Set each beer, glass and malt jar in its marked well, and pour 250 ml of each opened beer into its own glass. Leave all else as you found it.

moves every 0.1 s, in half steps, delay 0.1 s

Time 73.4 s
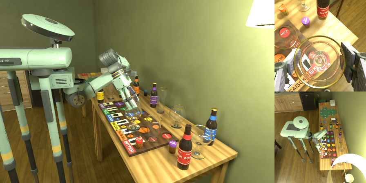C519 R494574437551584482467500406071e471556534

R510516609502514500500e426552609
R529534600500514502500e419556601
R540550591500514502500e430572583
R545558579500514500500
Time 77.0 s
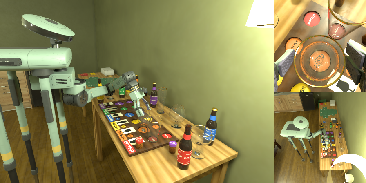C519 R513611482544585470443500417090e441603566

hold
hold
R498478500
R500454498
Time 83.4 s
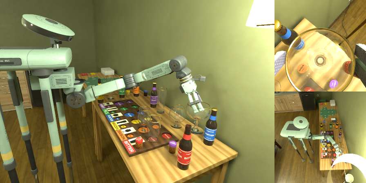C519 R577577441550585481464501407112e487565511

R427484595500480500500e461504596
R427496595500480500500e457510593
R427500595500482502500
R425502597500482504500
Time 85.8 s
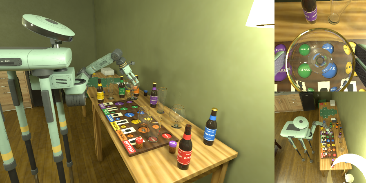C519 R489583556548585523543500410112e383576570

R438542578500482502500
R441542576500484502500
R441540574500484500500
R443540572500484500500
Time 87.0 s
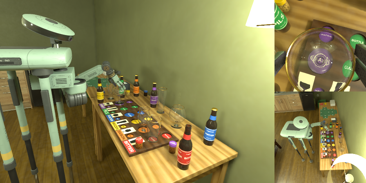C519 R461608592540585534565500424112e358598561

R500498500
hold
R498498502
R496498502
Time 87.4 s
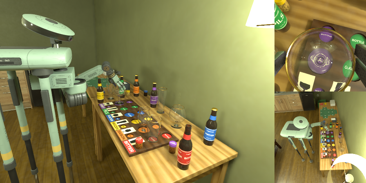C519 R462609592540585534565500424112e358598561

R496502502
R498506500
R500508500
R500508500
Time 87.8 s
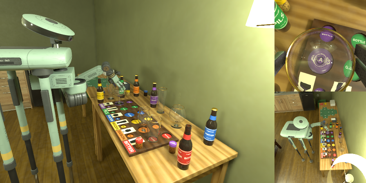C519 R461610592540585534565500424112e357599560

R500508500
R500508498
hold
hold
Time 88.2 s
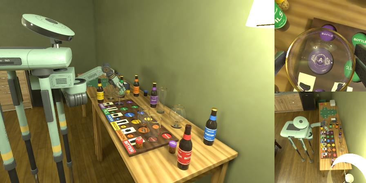C519 R461611592540585534565500424112e357600560

R498500500
hold
R500498500
hold
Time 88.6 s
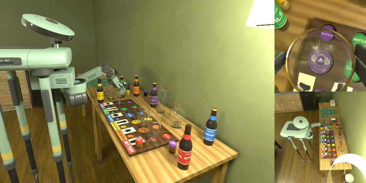C519 R461611592540585534565500424112e357600560

hold
hold
R500500500500500500510
hold
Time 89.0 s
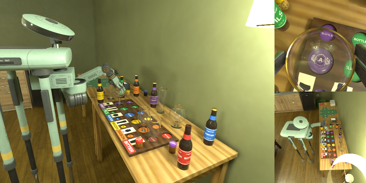C519 R461611592539585534565500424113e357600560

hold
hold
hold
hold
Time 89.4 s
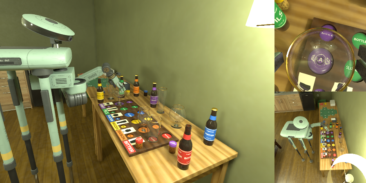C519 R461611592539585534565500424120e357600560

R498480498500500498500
R496458500502498496492
R493446518504490496500
R493446540504480494483
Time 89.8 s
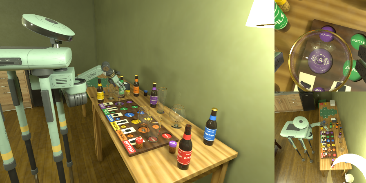C519 R460605593540584537567500426120e357596560

R498454560504470494500
R501464568506466494474
R503468572508466495500
R503470570508468495469
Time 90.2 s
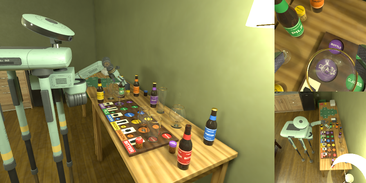C519 R460596606534581548582499443109e361589563

R503470568510468495500
R502472564510470495477
R502472562508470497500
R502474562508472497488
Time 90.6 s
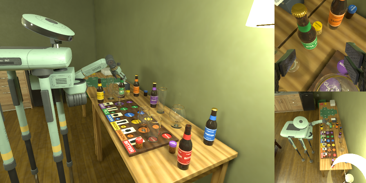C519 R461591618526577558591499459078e367583566

R504474560508472497500
R502476558508474499489
R500476554508474499500
R501478550508476499491
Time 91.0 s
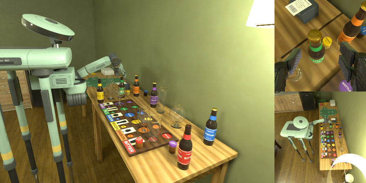C519 R461586631515574565598499478064e374578568

R501480544508478499500
R501484536506482500500
R501490520504490500500
R499496508
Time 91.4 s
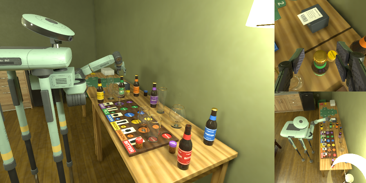C519 R462582639506571570600500492058e380574569

hold
hold
R502520504
R503540508500500502496
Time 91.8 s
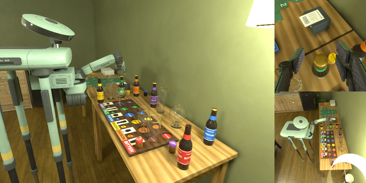C519 R461582640506571571600499493058e379575569

R503554512
R503554512500500500495
R501546510
R499536508
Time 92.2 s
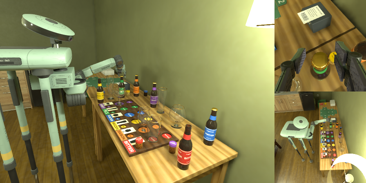C519 R462593643505571571600500493052e379580570

R500520504
hold
hold
R500500500500500500466
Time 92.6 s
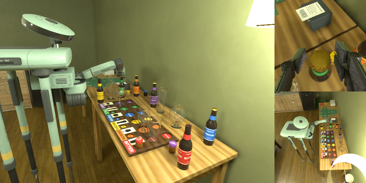C519 R462596643505571571600500493052e379582570

hold
hold
hold
hold
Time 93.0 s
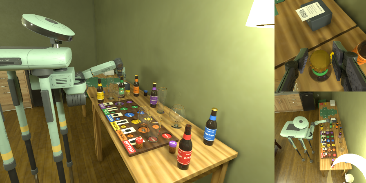C519 R462596643505571571600500493036e379582570

hold
hold
hold
hold
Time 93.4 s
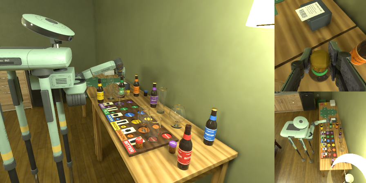C519 R462596643506571571600499493029e378582570

hold
hold
R498494500
R500488500
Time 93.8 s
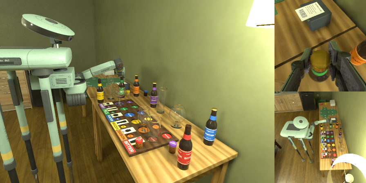C519 R462596643506571571600499493029e378582570

R500476500502500502500
R502466498
R500464498
R500466498
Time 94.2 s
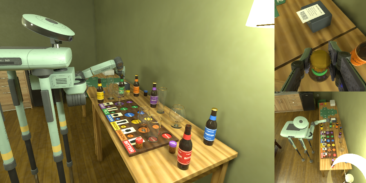C519 R462592643505570571600500493029e379579570

R500478498
hold
hold
R509480493500508500500
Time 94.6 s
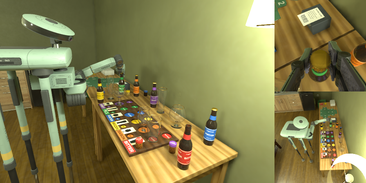C519 R462589643505570571600500493029e380578570

R519466483500514498500
R541468465500520498500
R562486446500524498500
R579496435500528498500
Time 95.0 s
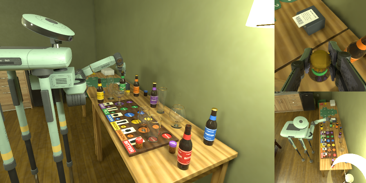C519 R468584638514570570598499482029e381576570

R583498428500530498500
R578496421500530500500
R574496413500532500500
R563496406500532500500
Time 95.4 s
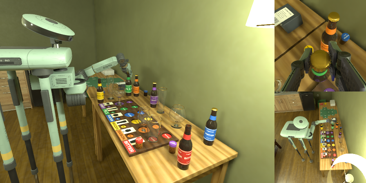C519 R484584623528570565592498462029e385577571

R553498401500532500500
R539498396500532500500
R529498394500532500500
R518498391500530500500
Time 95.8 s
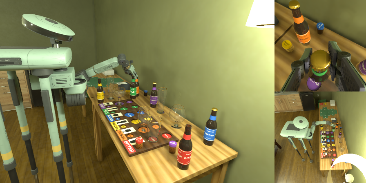C519 R495584602542570557581498442029e386579571

R514498391500530500500
R509500398500526500500
R508504412500524500500
R504520448500514500500e504522502
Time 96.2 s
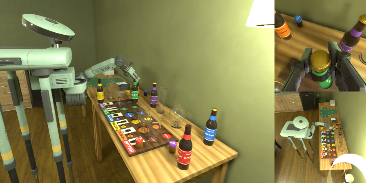C519 R498584581553570548568498427029e385580571

R501532480e500528502
R498526500
R498510502
hold
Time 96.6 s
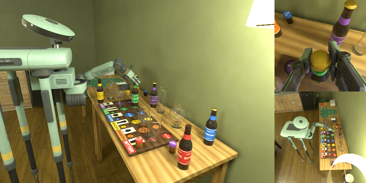C519 R498590576555570546565498424029e385584572

hold
hold
R500500500
R500504502
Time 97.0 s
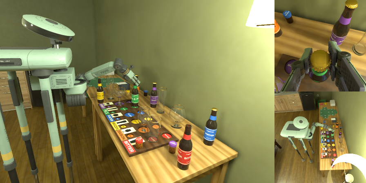C519 R498590576555570546565498424029e385584572

R500508502
R498508500
R498508498
R498508498
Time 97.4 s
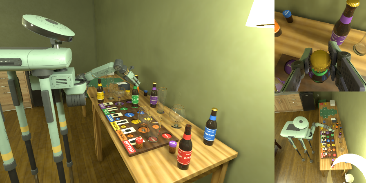C519 R498592577555570546565498424029e385586572

R500508500
R500508500
hold
R498500498
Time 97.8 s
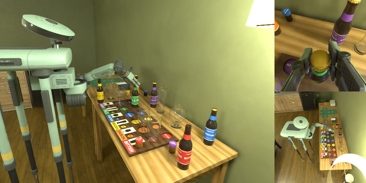C519 R498594577555570546565498424029e384587572

hold
hold
R500502500498500500523
hold
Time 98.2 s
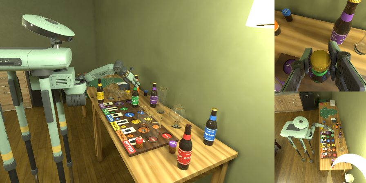C519 R498594577555570546565498424030e384587572

hold
hold
hold
hold
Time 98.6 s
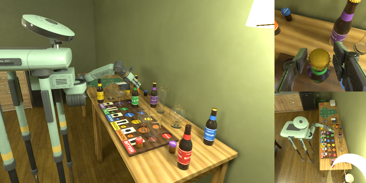C519 R498594577555570545565497424052e384587572

hold
hold
R500480500500500502500
R500458498
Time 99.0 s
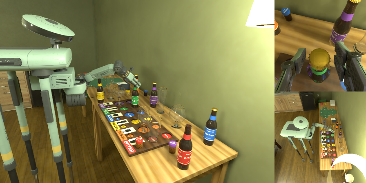C519 R498594577555570545565497424052e385586572

R504440494502500502500
R514442495502500502503
R546458503
R575482513500500502500
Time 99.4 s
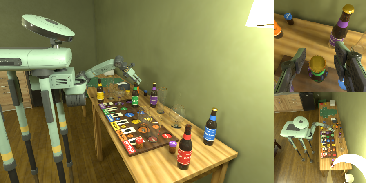C519 R502582576554571546565499424055e391578572

R591496518502500502500
R589500520
R585500520
R579502520502500500503
